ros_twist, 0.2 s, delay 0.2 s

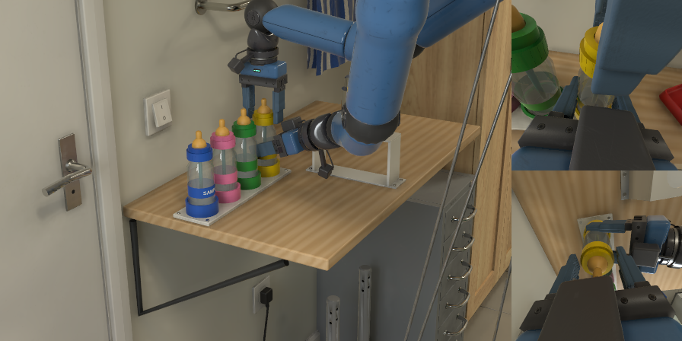R 659 -46 144, 0 0 -100, -95 -31 0, 62. L 661 -46 67, 91 20 -37, 21 -98 -1, 54. Base. Camera -681 1159 731, 70 -61 -37, -67 -75 -2

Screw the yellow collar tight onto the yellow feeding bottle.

right_twist: {linear: {x: -0.002, y: 0.001, z: 0.000}, angular: {x: 0.00, y: 0.00, z: 2.03}}
right_gripper: {position: 0.062}
left_twist: {linear: {x: 0.000, y: 0.000, z: 0.000}, angular: {x: 0.00, y: 0.00, z: 0.00}}
left_gripper: {position: 0.049}
cmd_vel: {linear: {x: 0.000, y: 0.000}, angular: {z: 0.00}}
